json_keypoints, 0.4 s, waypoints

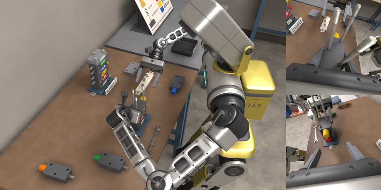R 348 -180 971, 28 80 -54, 94 -33 0, 79. L 380 -13 956, -26 -78 -57, -95 32 0, 57. Base. Camera 287 821 1856, 5 -72 -69, -100 -8 0
{"right": {"points": [314.6, -275.6, 1034.9, 301.5, -163.5, 970.6, 394.8, -196.4, 970.5]}, "left": {"points": [411.5, 80.6, 1024.1, 343.3, -0.6, 956.0, 416.3, -25.3, 956.0]}, "base": [0.0, 0.0, 0.000]}

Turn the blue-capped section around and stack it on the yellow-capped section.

{"right": {"points": [314.3, -275.5, 1035.1, 301.2, -163.5, 970.8, 394.5, -196.4, 970.7]}, "left": {"points": [411.5, 81.4, 1024.7, 333.0, 3.7, 956.5, 426.6, -28.0, 956.5]}, "base": [-0.1, 0.0, 0.000]}
